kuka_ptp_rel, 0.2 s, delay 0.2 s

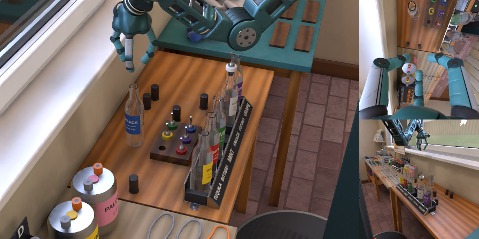R joints -45 38 93 -32 -103 -142, 474 313 385, 0 -1 -100, -99 14 0, 43, tips 0 -30 152, 26 15 152, -25 15 153. Torso joints 802. Base. Camera -208 1405 1174, 36 -71 -60, -88 -46 3

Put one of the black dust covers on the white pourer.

PTP_REL {A1 -0.34, A2 1.66, A3 -2.67, A4 0.88, A5 1.10, A6 0.06}
GRIP(42.9)
